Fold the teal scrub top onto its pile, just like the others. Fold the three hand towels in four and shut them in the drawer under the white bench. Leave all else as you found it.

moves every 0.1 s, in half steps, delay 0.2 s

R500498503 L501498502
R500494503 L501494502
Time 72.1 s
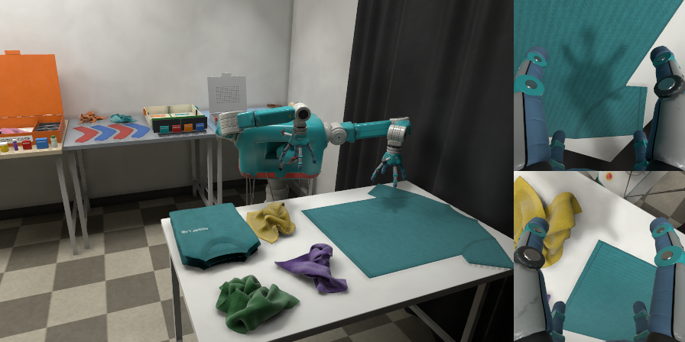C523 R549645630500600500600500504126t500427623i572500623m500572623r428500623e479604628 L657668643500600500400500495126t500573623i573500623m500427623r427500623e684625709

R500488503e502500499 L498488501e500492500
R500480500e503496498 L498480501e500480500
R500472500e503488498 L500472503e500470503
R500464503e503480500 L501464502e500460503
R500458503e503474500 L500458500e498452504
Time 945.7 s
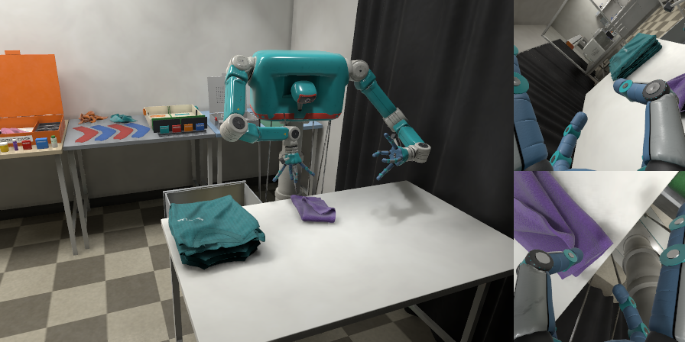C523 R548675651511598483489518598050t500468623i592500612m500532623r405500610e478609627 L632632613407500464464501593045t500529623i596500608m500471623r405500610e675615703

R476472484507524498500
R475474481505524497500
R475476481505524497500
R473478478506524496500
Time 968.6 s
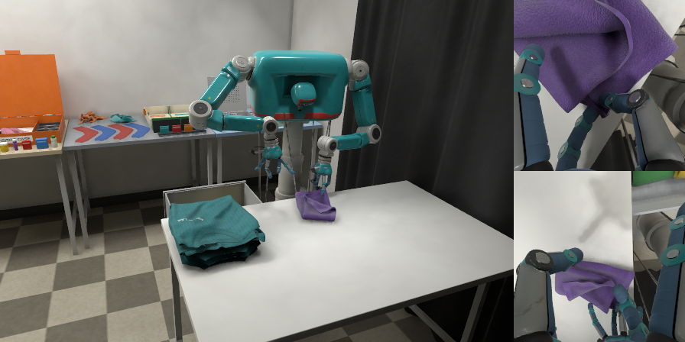C523 R524660629513599493556498583050t500468623i592500612m500532623r405500610e446597629 L581687650491599489400491499002t500509620i576500621m500493619r424500622e644633700

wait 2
R500496500501504498500t500503500m500498500 L503494499500502500500
R500496500502508494500t500504499i503500497m500492498r499500499 L505488498498506499500
R498494499502514490500t500502500i504500496m500498500 L508480495496512499500
R498492499502520488500t500505499i503500497m500491498 L511474493496516499500
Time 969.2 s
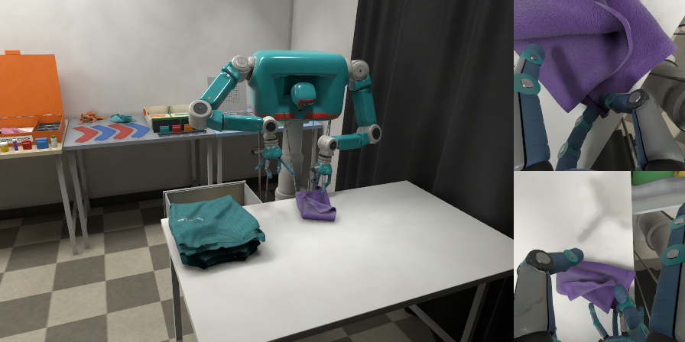C523 R524660629515599494559496580044t500471622i592500612m500528622r406500610e446597630 L582685650491599488400491502002t500509620i576500621m500493619r424500622e645633699

R497492497503526486500t500500501i502500498m500502501r497500497 L514470490496518499500
R498492495504528484500r497500497 L515466488494520498500
R498490495504528482500i502500498 L516464487494522498500e529484474
R499490497504528482500 L516464487494522498500
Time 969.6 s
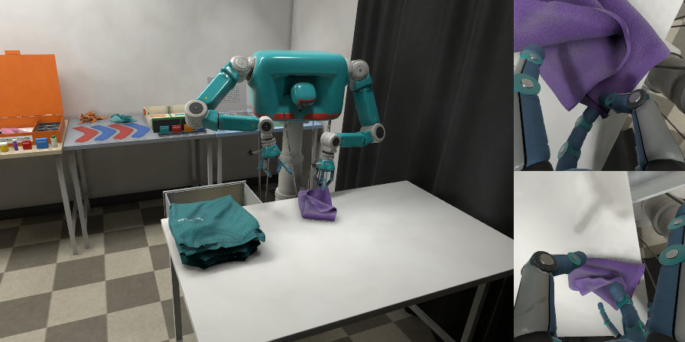C523 R524659628523597492571489570042t500472623i591500613m500527623r406500610e440598634 L585680648491599486401493514002t500509620i576500621m500493619r424500622e649631696

R499492497504530482500r498500498 L516464487494522498500
R499492497504530482500 L516466487494522498500m500524482
R499492497504530482500 L516466485494522498500
R500492496507528481500 L516464487494522498500
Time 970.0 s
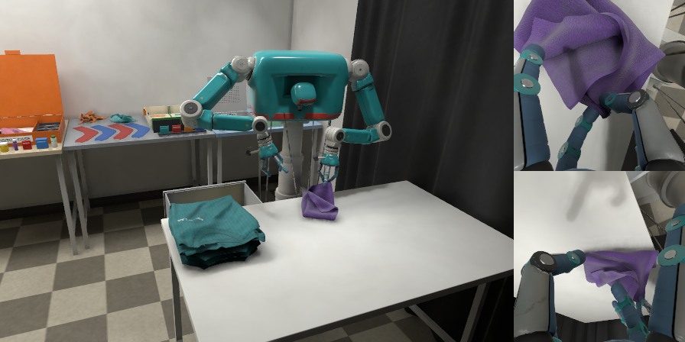C523 R524657627533594489582477552044t500471623i590500614m500529623r406500610e435599640 L588673644490598484405495530002t500509620i576500621m500493619r424500622e655627691

R500492496509526482500 L516464485494524498500
R500492496511526481500 L516466485493526495500
R501492496514524480500 L517466483491530495500
R501494496514522480500 L519466484489532494500e532468471
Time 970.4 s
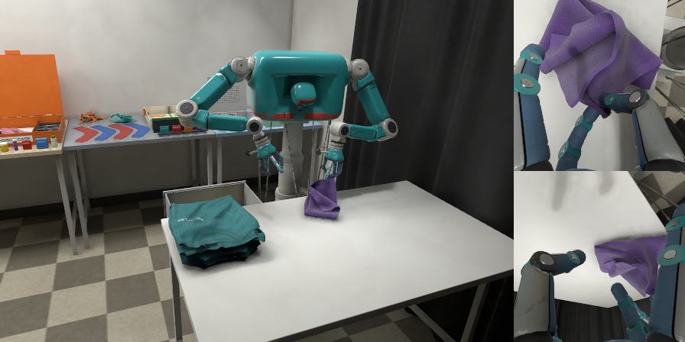C523 R524656626545588488587460530044t500471623i590500614m500529623r406500611e431600646 L592665641489598481413500549002t500509620i576500621m500493619r424500622e660623686

R501494496514522480500 L517466483491532495500
R501492496514524480500 L520466482491532495500
R501492498514524480500 L518466481489530494500
R503492499514522480500 L518466481489530494500
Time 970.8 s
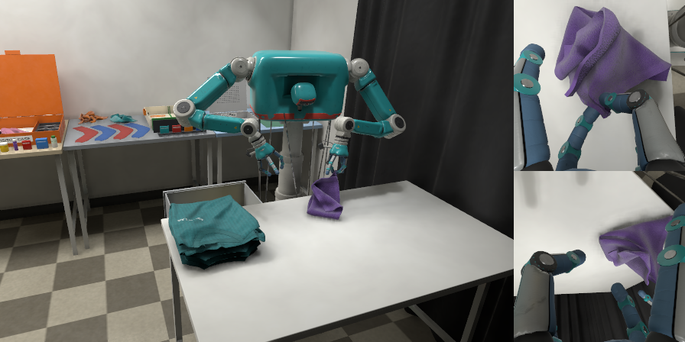C523 R525654625556582488583445510044t500471623i590500614m500529623r406500611e427601652 L596658636488597477427507568002t500509620i576500621m500494619r424500622e666616681

R503494497516522480500 L518466481491532495500
R501494496516522480500 L518466479492532493500
R501494496514522480500 L516466480490532492500
R503494497514524480500 L515464482489532494500
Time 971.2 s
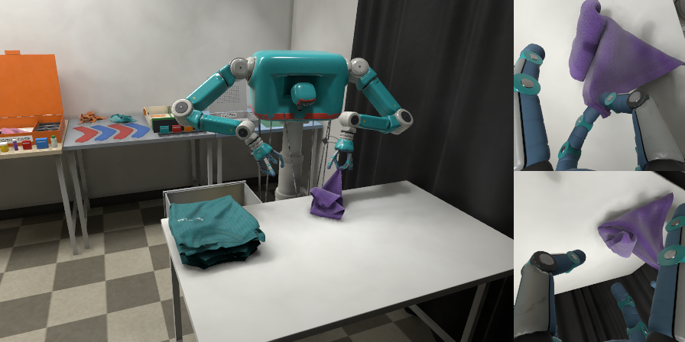C523 R526653624565574487574433490044t500471623i590500614m500529623r406500611e425602657 L600651632487595473445515582002t500509620i576500621m500494619r424500622e671609676

R503494499514524480500 L515464482491530495500
R503494499514522480500 L513464481491530495500
R503496499516520480500 L511464483490530492500e520458482
R503496499516516480500 L510462485489530489500
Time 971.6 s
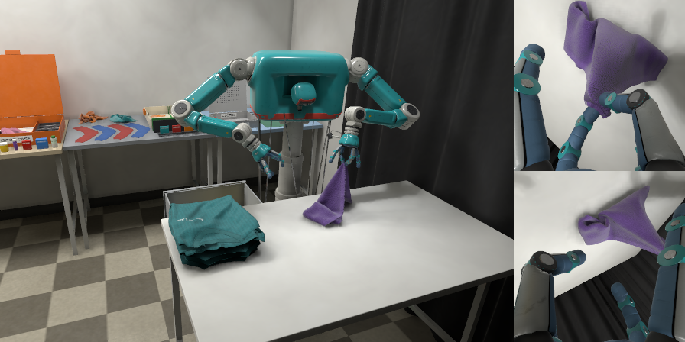C523 R526652623573567483562426473044t500471623i590500614m500529623r406500611e424605663 L602644628485594470464523590002t500509620i576500621m500494619r424500622e676601673

R503498499518514481500 L511460483487530489500
R503498499518512481500 L510460485488530487500
R504496500518510481500 L508458484488530487500
R504496500517510483500 L508458484488528487500
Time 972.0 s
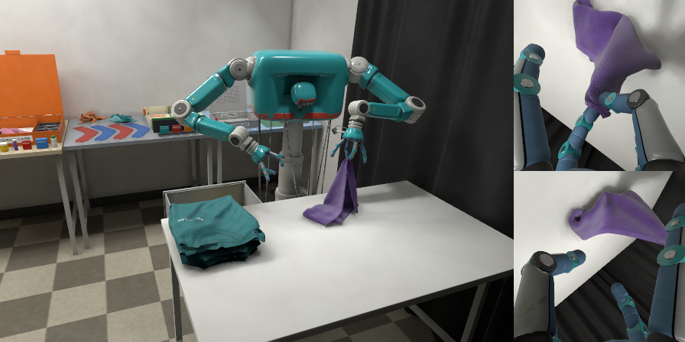C523 R528652623581557483545423455044t500471623i590500614m500529623r406500611e423605666 L605635624486593465490534594002t500509620i576500621m500494619r424500622e679593669

R504496500515510482500 L508458484488528487500
R506498502516510480500 L508458484488530487500
R506498502518510481500 L507456486488530487500
R504498500517510483500 L507456486486528486500t500482488
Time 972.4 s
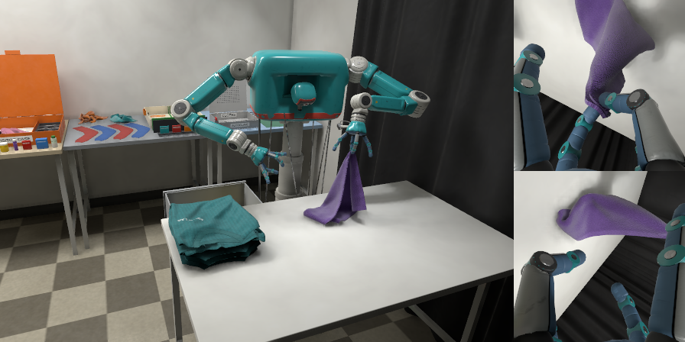C523 R529652623586549483532423445044t500471623i590500614m500529623r406500611e423604665 L606628620486591461511541591002t500509620i576500621m500494619r424500622e681585666

R506496500517510483500 L507456486486528486500
R506498502518512481500 L507456486487530489500
R506498502518512481500 L507454488487530489500m500524481
R506498502515510482500 L506456489488528487500
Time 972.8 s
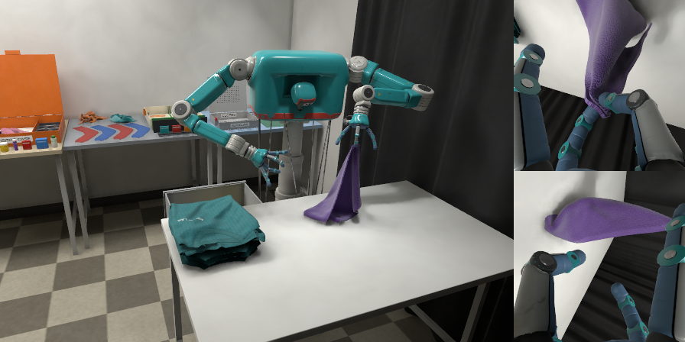C523 R530651622590539481517428433044t500471623i590500614m500529623r406500611e424607668 L608619617486588455534547581001t500509620i576500621m500494619r424500622e684577665

R506496502515510482500 L507456488488528487500
R508498501518510481500 L507456488488528487500
R508498501518510481500 L507456488488528487500
R507498503517510483500 L506458489487528484500
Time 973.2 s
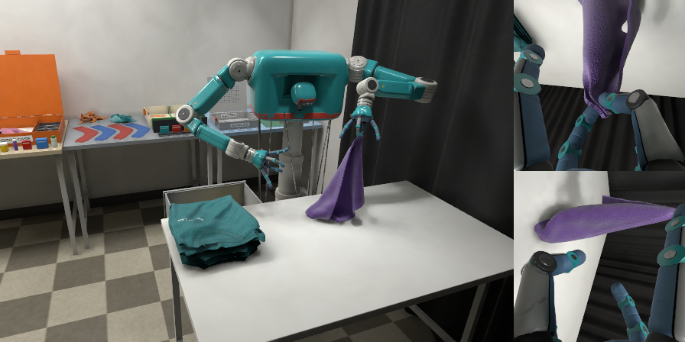C523 R532651623594528478501437422044t500471623i590500614m500529623r406500611e428614677 L609609614484585450557550566001t500508620i576500621m500494619r424500622e686569665

R506498502516506485500 L504458489487526482500
R508498501514502484500 L502456490488524481500
R508500501514502484500 L502458490489524479500
R508500501516502485500 L502458490488524476500
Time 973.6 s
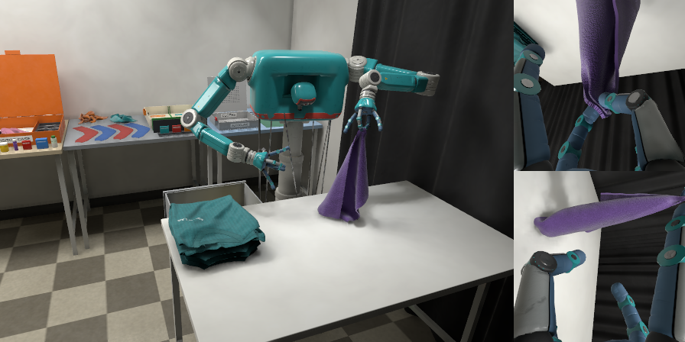C523 R533651623596519477490448415044t500471623i590500614m500529623r406500611e432619682 L610600611485582445575546549001t500508620i576500621m500494619r424500622e686562664

R508500501516500485500 L502458490488522476500
R510498502516500487500 L500458489489522479500
R510498502514500486500 L500458489489524479500
R509500503514500484500 L500458489487524478500
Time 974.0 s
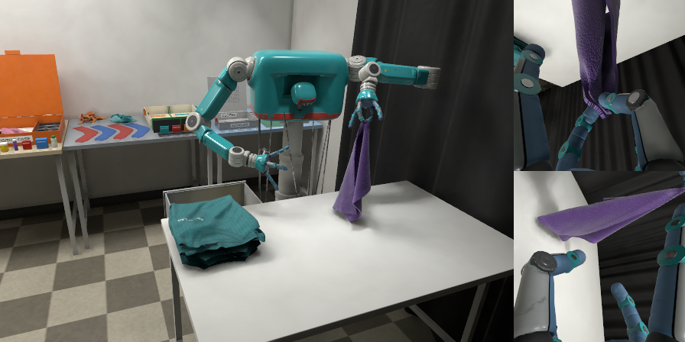C523 R535651623597512479485458410044t500471623i590500614m500529623r406500611e437623685 L611592609489580441587537533001t500508620i576500621m500494619r424500622e685556662

R509500503516502485500e518514504 L499458491488522476500
R510500502516502487500 L499458491489522477500
R510500502514500486500 L497458490489524479500
R512500502514500484500 L497456490487524478500
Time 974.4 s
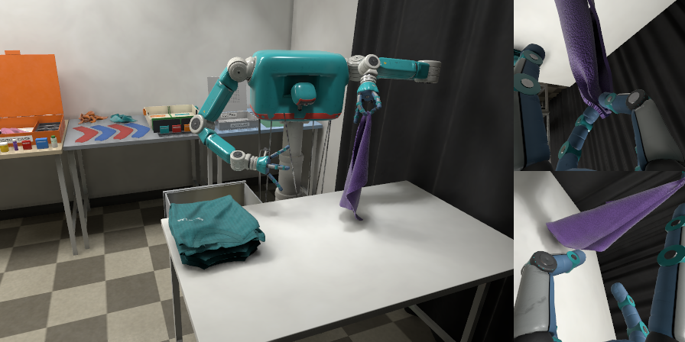C523 R537651623598502479480472406044t500471623i590500614m500529623r406500611e441626686 L610582606492576436597521512001t500508620i576500621m500494619r424500622e684550661

R512500502516500485500 L496458492487522478500
R511500504516502485500 L496458492487522478500
R511500504516502485500 L496458492487524478500
R512500502514500486500 L496458492489524479500e498470506
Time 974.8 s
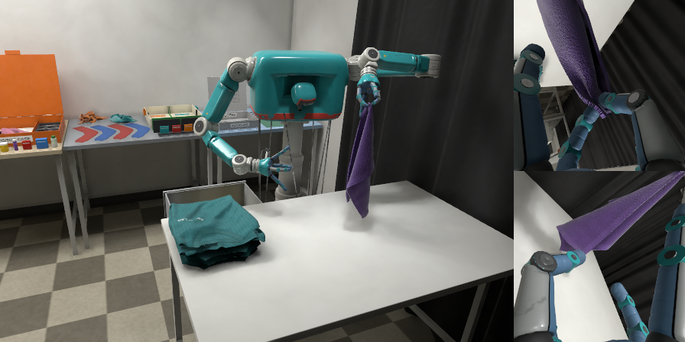C523 R540652624597494478477486404044t500471623i590500614m500529623r406500611e446628688 L610574604492571430600505494001t500508620i576500621m500494619r424500622e683544660

R510500502513500488500 L496462492491520479500
R509500503512500490500 L496468494492518482500
R507500503510500491500 L495476496492514486500
R506500502507500494500 L498482499495510492500
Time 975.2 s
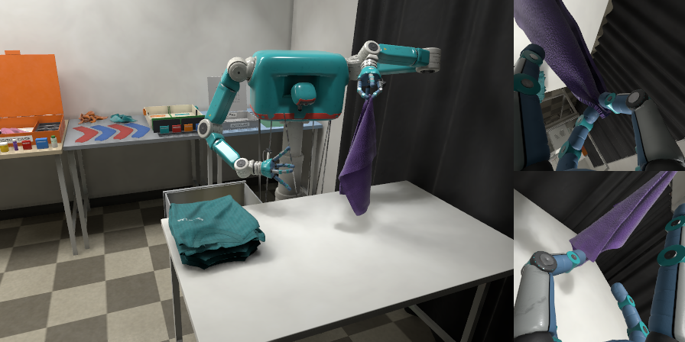C523 R542652624597488477476496403044t500471623i590500614m500529623r406500611e450630689 L609567602492568427598491481001t500508620i576500621m500494619r424500622e682539661

R502500501503502497500 L500490500
R499498502 L500494500
L499496502498500499500
hold
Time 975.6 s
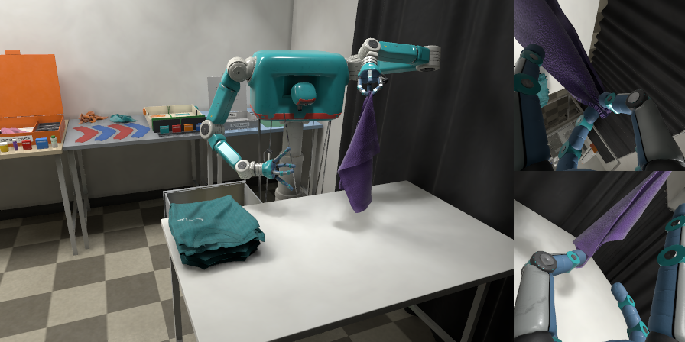C523 R543652624596486476475500403044t500471623i590500614m500529623r406500611e452631690 L609565601491567426596487477001t500508620i576500621m500494619r424500622e682538661

L499498502
hold
E504488
E510463
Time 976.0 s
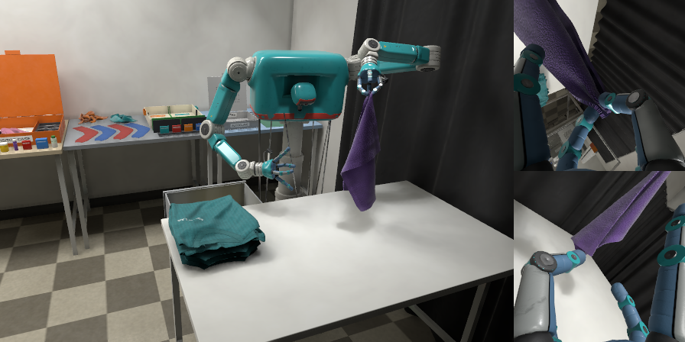C523 R542652624596486476475500403044t500471623i590500614m500529623r406500611e451631690 L609565601491566426596487477001t500508620i576500621m500494619r424500622e682538661

E518435
E522420
E520426
E513451
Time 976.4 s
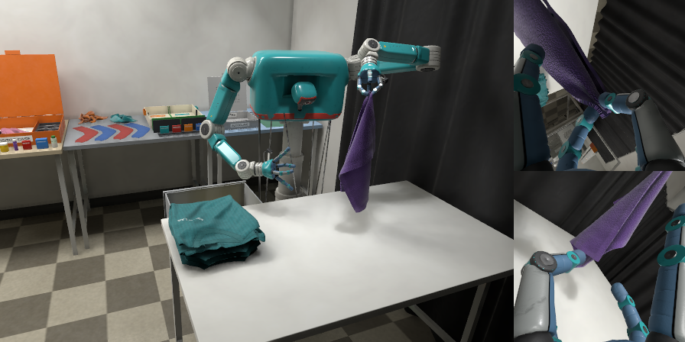C523 R542652624596486476475500403044t500471623i590500614m500529623r406500611e451631690 L609565601491566426596487477001t500508620i576500621m500494619r424500622e682538661

hold
hold
hold
hold
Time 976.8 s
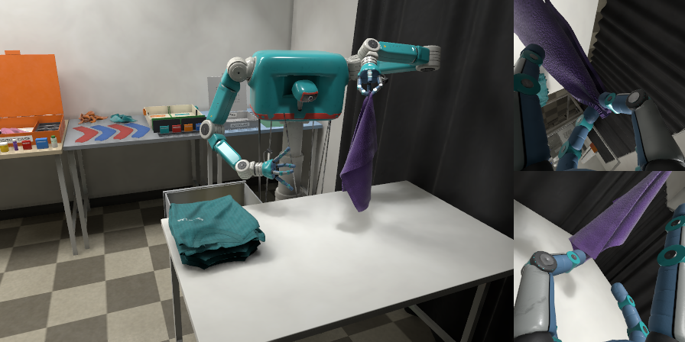C523 R542652624596486476475500403044t500471623i590500614m500529623r406500611e451631690 L609565601491566426596487477001t500508620i576500621m500494619r424500622e682538661

hold
hold
hold
hold
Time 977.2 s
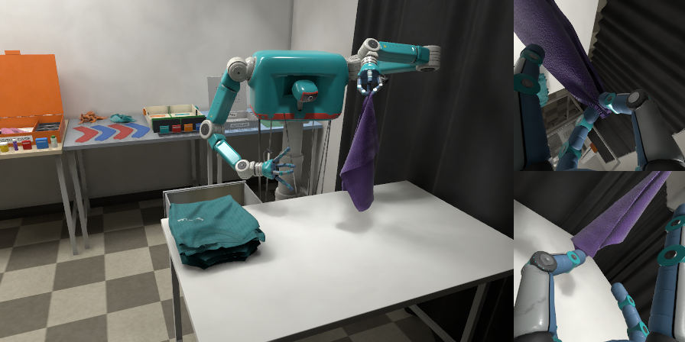C523 R542652624596486476475500403044t500471623i590500614m500529623r406500611e451631690 L609565601491566426596487477001t500508620i576500621m500494619r424500622e682538661

hold
hold
hold
hold
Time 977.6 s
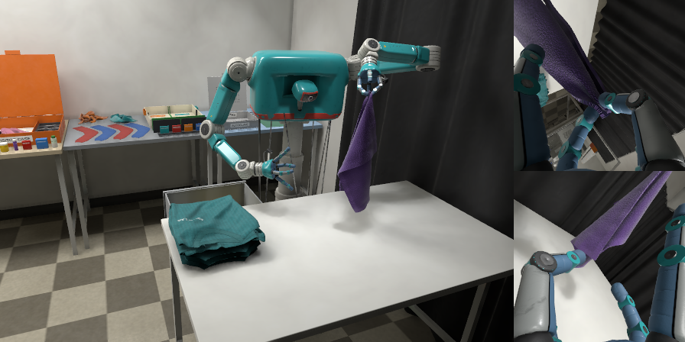C523 R542652624596486476475500403044t500471623i590500614m500529623r406500611e451631690 L609565601491566426596487477001t500508620i576500621m500494619r424500622e682538661

hold
hold
hold
hold
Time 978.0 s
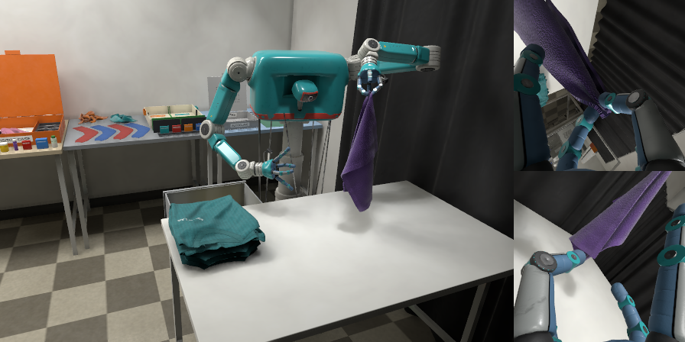C523 R542652624596486476475500403044t500471623i590500614m500529623r406500611e451631690 L609565601491566426596487477001t500508620i576500621m500494619r424500622e682538661

hold
hold
hold
hold
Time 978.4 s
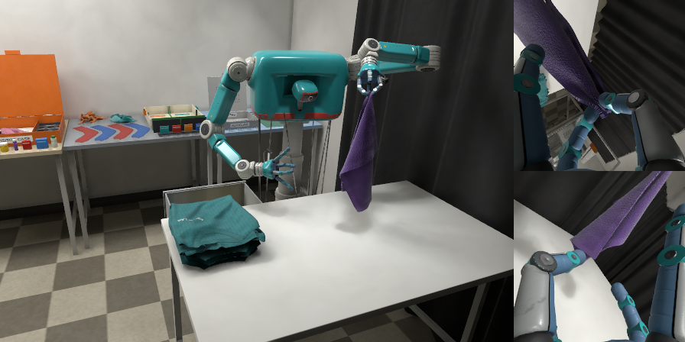C523 R542652624596486476475500403044t500471623i590500614m500529623r406500611e451631690 L609565601491566426596487477001t500508620i576500621m500494619r424500622e682538661

hold
hold
hold
hold
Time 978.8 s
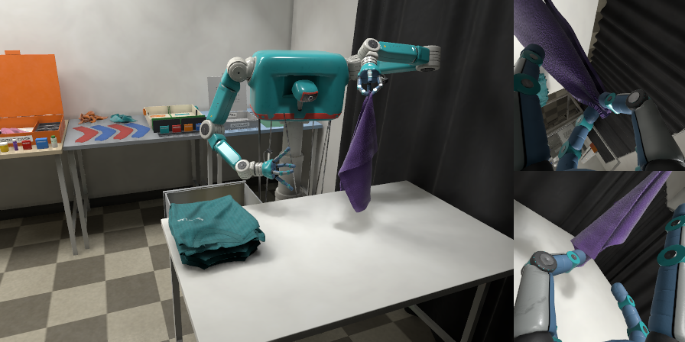C523 R542652624596486476475500403044t500471623i590500614m500529623r406500611e451631690 L609565601491566426596487477001t500508620i576500621m500494619r424500622e682538661

hold
hold
hold
hold
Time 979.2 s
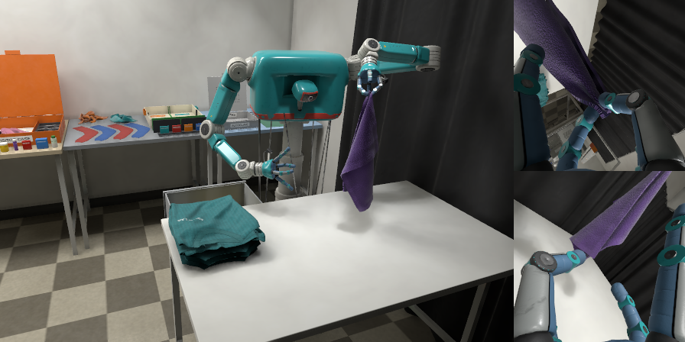C523 R542652624596486476475500403044t500471623i590500614m500529623r406500611e451631690 L609565601491566426596487477001t500508620i576500621m500494619r424500622e682538661

hold
hold
hold
hold
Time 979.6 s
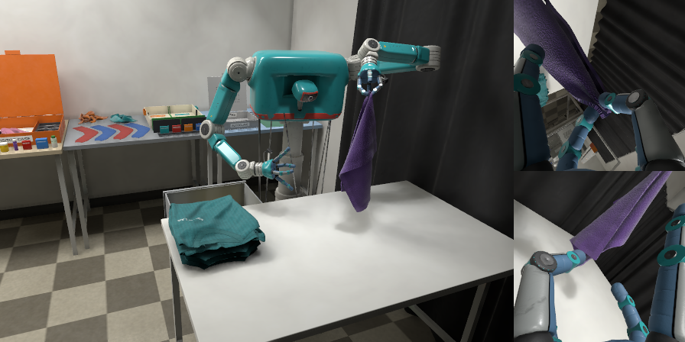C523 R542652624596486476475500403044t500471623i590500614m500529623r406500611e451631690 L609565601491566426596487477001t500508620i576500621m500494619r424500622e682538661

hold
hold
hold
hold
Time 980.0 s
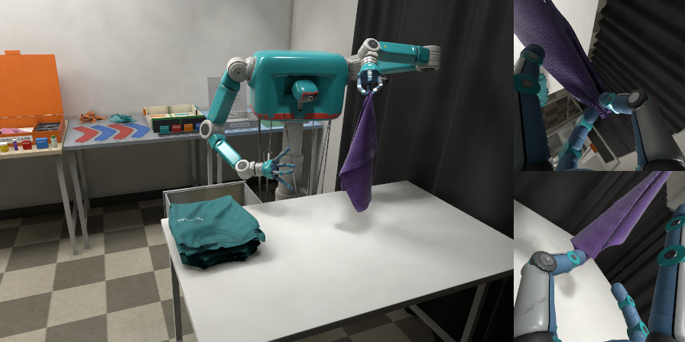C523 R542652624596486476475500403044t500471623i590500614m500529623r406500611e451631690 L609565601491566426596487477001t500508620i576500621m500494619r424500622e682538661

hold
hold
hold
hold
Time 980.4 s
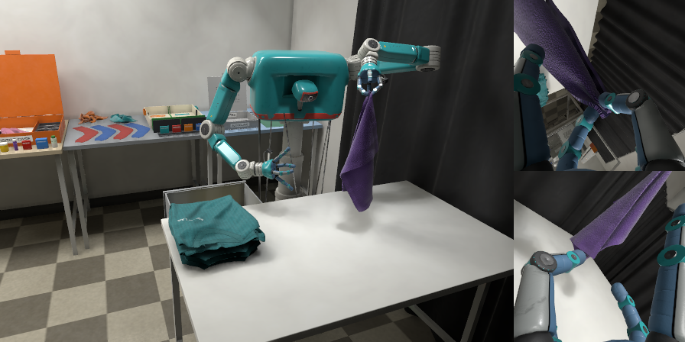C523 R542652624596486476475500403044t500471623i590500614m500529623r406500611e451631690 L609565601491566426596487477001t500508620i576500621m500494619r424500622e682538661

hold
hold
hold
hold
hold
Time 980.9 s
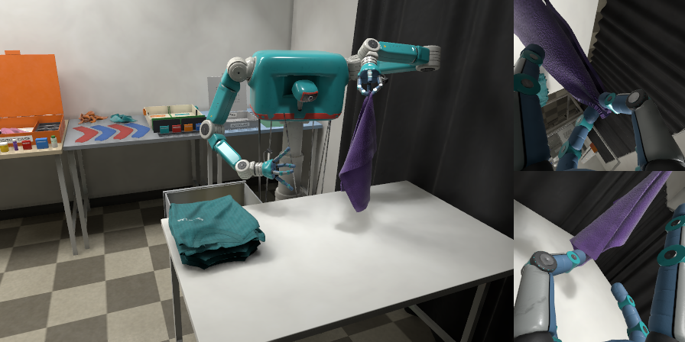C523 R542652624596486476475500403044t500471623i590500614m500529623r406500611e451631690 L609565601491566426596487477001t500508620i576500621m500494619r424500622e682538661

hold
hold
hold
hold
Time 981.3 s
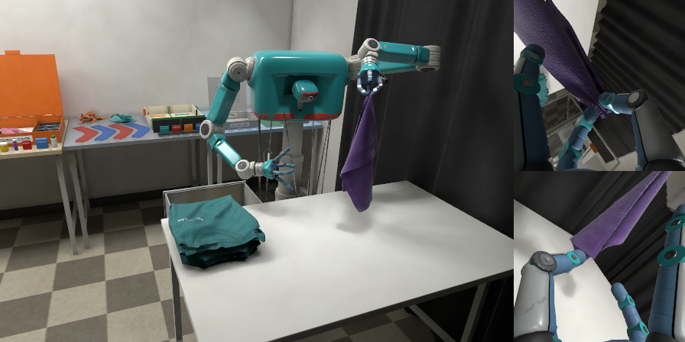C523 R542652624596486476475500403044t500471623i590500614m500529623r406500611e451631690 L609565601491566426596487477001t500508620i576500621m500494619r424500622e682538661

hold
hold
hold
hold
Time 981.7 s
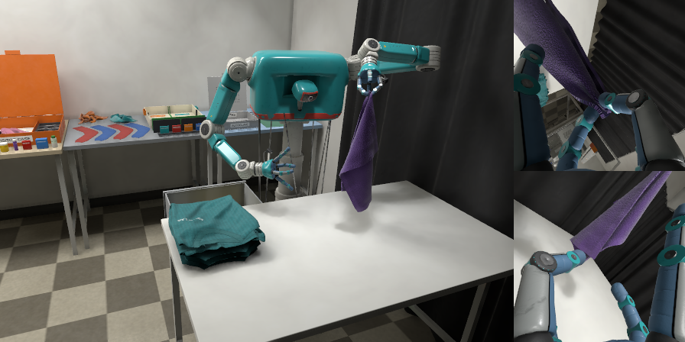C523 R542652624596486476475500403044t500471623i590500614m500529623r406500611e451631690 L609565601491566426596487477001t500508620i576500621m500494619r424500622e682538661

hold
hold
hold
hold
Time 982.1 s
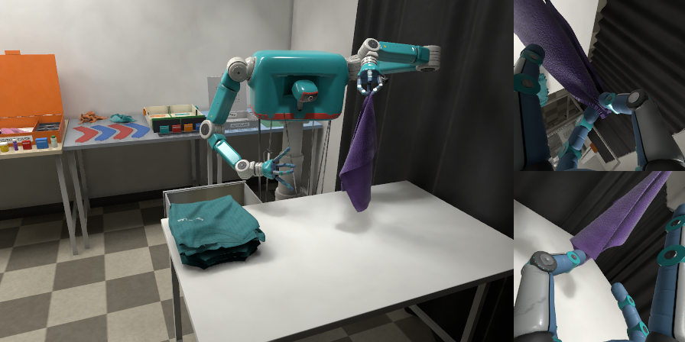C523 R542652624596486476475500403044t500471623i590500614m500529623r406500611e451631690 L609565601491566426596487477001t500508620i576500621m500494619r424500622e682538661

hold
hold
R503496499t500502500i506500495m500498500 L499496502
R505496498498498499500t500504499m500495499r498500498 L496492503500502500500
R509496495499498497500t500502500m500498500 L494490504500506500500
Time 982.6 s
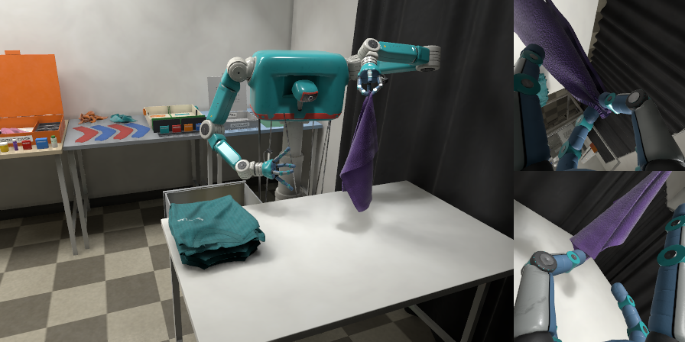C523 R542652624596486476475500403044t500471623i590500614m500529623r406500611e451631690 L609565601491566426596487477001t500508620i576500621m500494619r424500622e682538661

R512496495499498497500 L492488503500506500500
R515496492499498497500 L491486505500508500500
R516496490499496497500r498500498 L488486505500508500500
R516496490 L488486505500508500500
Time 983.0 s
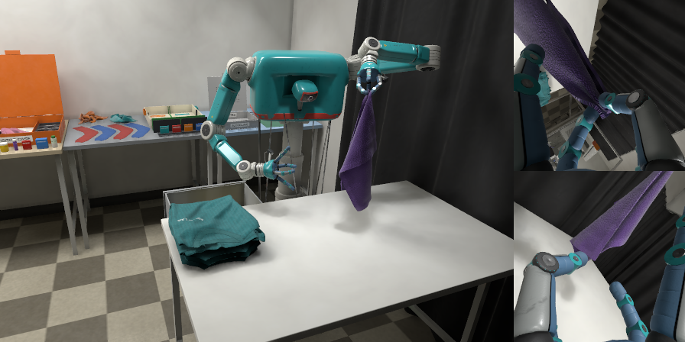C523 R545652623596484477477500403039t500474623i596500609m500526623r407500611e454632687 L608563602489566426596487474001t500508620i576500621m500494619r424500622e682537661

R518496491500498496500 L488486505500508500500
R518496491500496496500r498500498 L488484505500508500500
R515496492499496497500 L490484506500510500500
R515494492499498497500r498500498 L489484504500510500500
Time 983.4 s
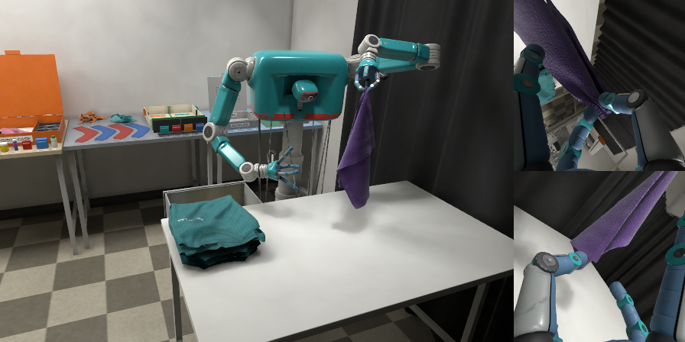C523 R549651620596481480479500402040t500473623i596500609m500527623r408500612e457633684 L605560603484567427594487467001t500508620i576500621m500494619r424500622e682536661

R518496491499498497500r495500496e526506493 L489484504500508500500
R518496491499496497500e527506491 L488486505500508500500
R516494490499496497500e521504486 L488486505500508500500
R516496490499498497500e515502483 L488484505500508500500
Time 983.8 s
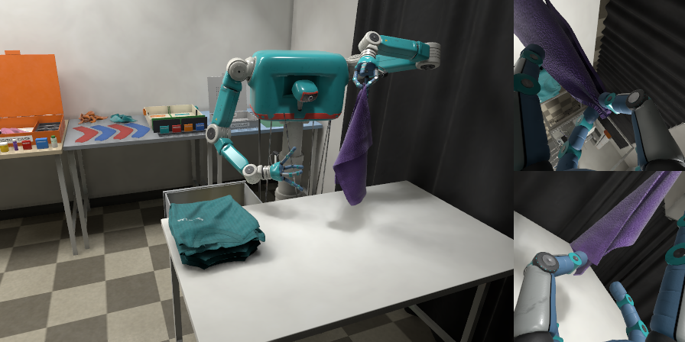C523 R552651618596479482481500402040t500473623i596500609m500527623r408500612e462634681 L603558603480567428591487462001t500508620i576500621m500494619r424500622e682535661

R516496490500498496500e517502484 L488484505500510500500
R516496490 L488484505500510500500
R516494490499498497500 L491486505500508500500
R517494493499496497500 L489484504500508500500
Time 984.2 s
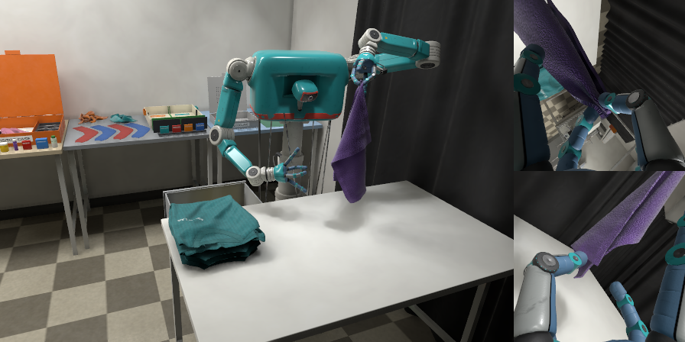C523 R555650616596477484483500401040t500473623i596500609m500527623r404500609e466635678 L600555604475567430589487456001t500508620i576500621m500494619r424500622e681534661

R517496493499496497500 L488484505500508500500
R516496490499496497500 L488484505498508499500
R516496490499498497500 L488486505498508499500
R515496492499498497500 L491486505500508500500
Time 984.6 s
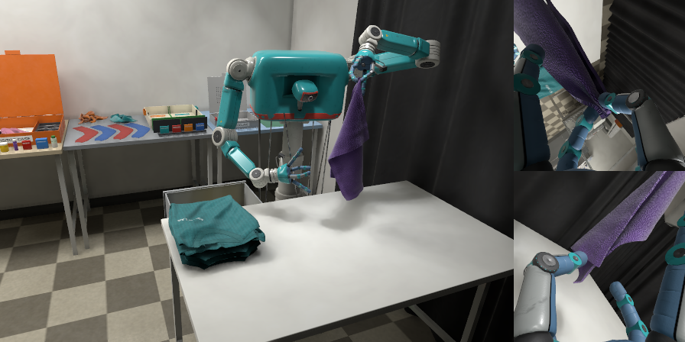C523 R559650614596475486486500401040t500473623i596500609m500527623r404500609e469635674 L598553605471567432586487451001t500508620i576500621m500494619r424500622e681533661

R512496493499498497500 L491488505500508500500
R509496495499498497500 L494490504
R507496499 L496492503500504500500
R503498499 L496494503
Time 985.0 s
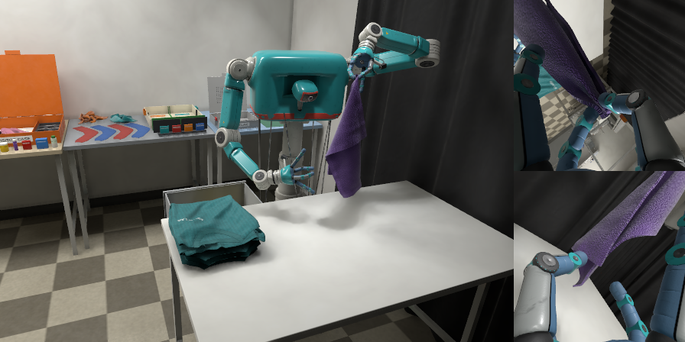C523 R562649612595472488487500401040t500473623i596500609m500527623r404500609e473635672 L596550605467567433583486446001t500508620i576500621m500494619r424500622e680533660

hold
hold
hold
hold
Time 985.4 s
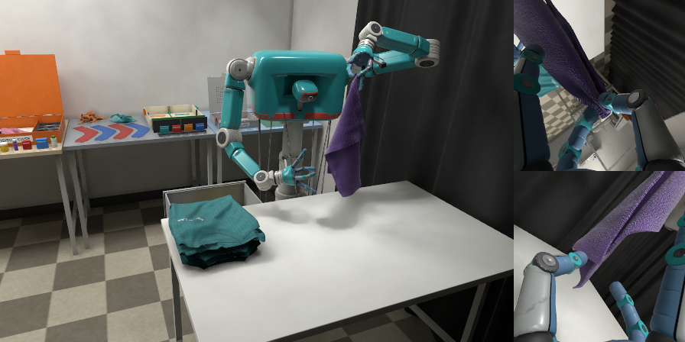C523 R563650612595472488488500401040t500473623i596500609m500527623r404500609e473635671 L595550606467567433582487445001t500508620i576500621m500494619r424500622e680533660

L501498503
hold
R502498501t500501500m500498500
R504500500t500509497i499500501m500488496r501500500
R507502499t500502500i500500499m500498500r499500499
R510504498t500509496i499500501m500488495r501500500
R514506498t500499501i501500499m500503501r498500498
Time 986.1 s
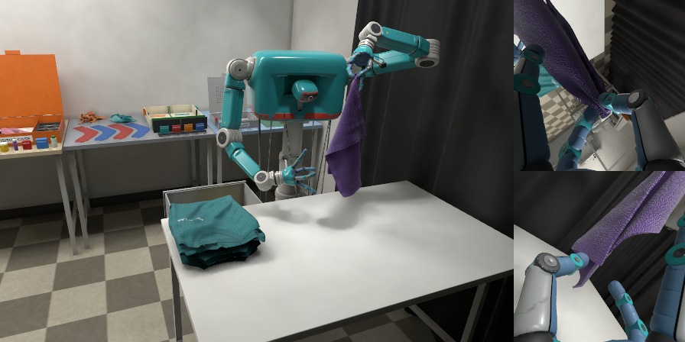C523 R564650611595472488488500401029t500478622i595500610m500521622r406500611e474635671 L595550606467567433582487445001t500508620i576500621m500494619r424500622e680533660

R517508497t500503499i501500499m500495498
R520508496t500496502i502500498m500505503r498500498
R521506497i502500498
R521504499i503500497
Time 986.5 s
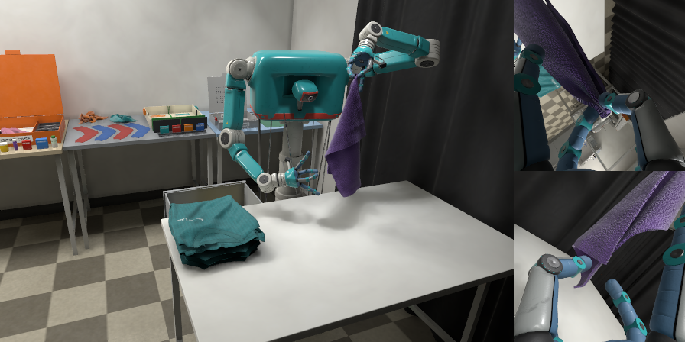C523 R568652610595472488488500401027t500479622i594500611m500519622r408500612e478634669 L595550606467567433582487445001t500508620i576500621m500494619r424500622e680533660

R521504499r498500498
R522504500r496500496
R524502501i502500498
R523498503
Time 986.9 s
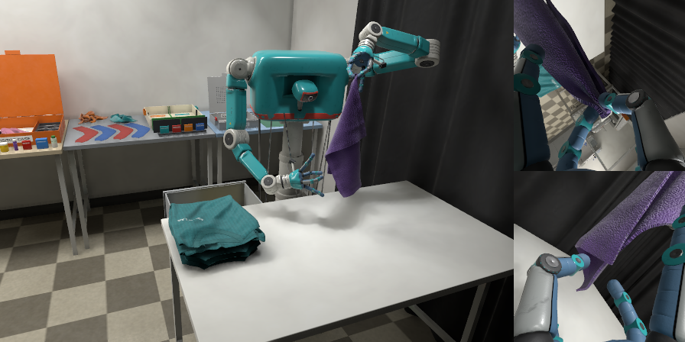C523 R572654610595472488487500401032t500477623i594500610m500522623r409500613e483634667 L595550606467567433582487445001t500508620i576500621m500494619r424500622e680533660

R522498504
R522498504
R522494504
R522492504i502500498
